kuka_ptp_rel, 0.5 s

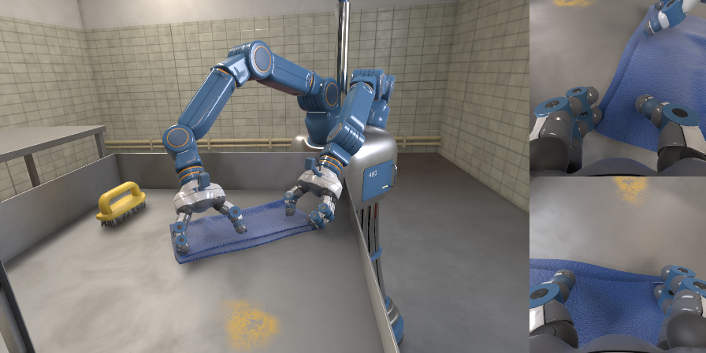R joints 80 44 2 67 50 48 -14, 285 -749 961, 66 -7 -75, -16 -99 -5, 100, tips 0 -63 116, 15 61 118, -15 60 118. L joints -62 96 -7 40 43 21 40, 335 -536 958, 8 -74 -67, -98 -19 9, 42, tips 0 33 116, 15 -32 117, -15 -32 117. Torso joints 253. Camera 812 -989 1275, -77 56 -32, 60 80 -4

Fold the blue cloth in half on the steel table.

R: PTP_REL {A1 -0.23, A2 -3.49, A3 -0.60, A4 1.37, A5 -0.80, A6 1.59, A7 1.83}
R: GRIP(101.3)
L: PTP_REL {A1 -0.73, A2 -5.16, A3 -0.17, A4 4.76, A5 -0.32, A6 0.38, A7 0.56}
L: GRIP(43.1)
L: SET_middle({middle_x 1.3, middle_y 1.8, middle_z -0.3})
